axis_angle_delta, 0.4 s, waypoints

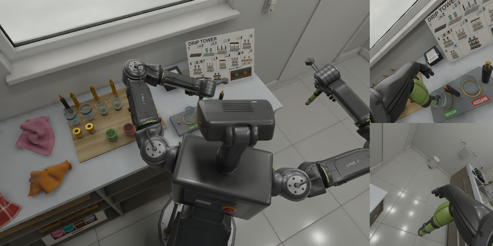R 489 -374 1134, 0 1 -100, 58 -82 -1, 96, tips 15 -12 123, 21 106 124, 4 106 125, -13 107 122, -28 104 102. L 471 160 1000, 5 -1 -100, -75 -66 -3, 58, tips 15 -10 124, 24 -83 126, 6 -84 125, -10 -41 62, -22 -39 57. Base. Camera -262 68 1941, 51 10 -85, 23 -97 3

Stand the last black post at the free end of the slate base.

right position: 0.0 0.1 0.0; rotation: -0.99 0.13 -0.02 0.1
left position: -3.3 16.1 0.6; rotation: -0.01 0.14 0.99 7.9; gripper: 5.9; thumb: 0.0 0.0 0.0; index: 0.0 0.0 0.0; middle: 0.0 0.0 0.0; ring: 0.0 0.1 0.3; little: 0.1 0.0 0.2
base: 0.0 0.0 0.0
